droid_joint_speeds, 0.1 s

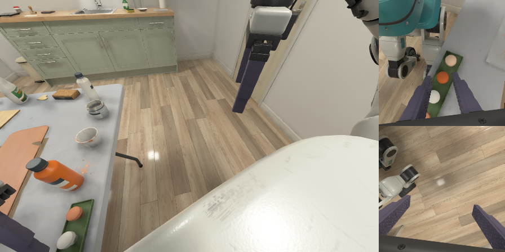R joints 126 68 -87 118 -59 114 15, 319 -304 248, 0 0 -100, 67 -74 0, 128. L joints 105 63 -103 119 -53 98 -108, 257 238 100, -53 -13 -84, -26 97 1, 42. Torso joints 211. Base. Camera 138 -40 437, 57 -34 -75, -51 -86 0

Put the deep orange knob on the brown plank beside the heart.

[0.00, 0.01, 0.00, 0.00, -0.01, 0.00, -0.01, 0.00, -0.05, -0.06, -0.02, -0.05, -0.01, 0.01, -0.07, 0.67, 0.000, 0.000, 0.000, 0.00]
